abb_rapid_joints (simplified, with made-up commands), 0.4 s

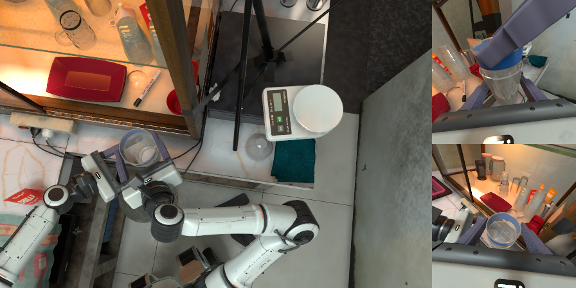R joints -20 119 67 122 -90 79 -120, 473 -263 303, 83 -2 -56, -2 -100 1, 93. L joints 135 -6 -133 79 -123 -29 -100, 473 -268 201, 8 -93 -37, -100 -9 0, 82. Torso joints 368. Camera 225 -353 1136, 18 -10 -98, -50 -87 0
T_ROB_R: MoveAbsJ [-19.8,119.5,67.3,122.0,-90.0,78.5,-119.8], v10, fine, tool0;
T_ROB_R: g_MoveTo 93.0;
T_ROB_L: MoveAbsJ [135.3,-6.5,-132.9,79.3,-123.0,-29.1,-99.5], v10, fine, tool0;
T_ROB_L: g_MoveTo 82.1;
Set_torso [368.3];

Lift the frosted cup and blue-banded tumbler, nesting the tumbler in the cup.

T_ROB_R: MoveAbsJ [-20.1,118.4,66.2,124.5,-91.5,77.7,-118.3], v40, fine, tool0;
T_ROB_R: g_MoveTo 91.3;
T_ROB_L: MoveAbsJ [135.3,-6.4,-132.8,79.3,-123.0,-29.1,-99.6], v10, fine, tool0;
T_ROB_L: g_MoveTo 80.0;
